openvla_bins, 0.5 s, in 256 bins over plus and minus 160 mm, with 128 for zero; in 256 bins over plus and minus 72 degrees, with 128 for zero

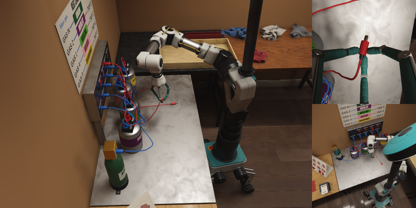R 39 -23 1431, 16 68 72, 85 28 -45, 13, tips 0 -17 198, 11 6 198, -8 5 197. Base. Camera 1181, -2 -71 -70

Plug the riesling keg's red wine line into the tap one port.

83 82 57 125 60 84 0 128 128 128 128 128 128 128 128 128 128 128 128
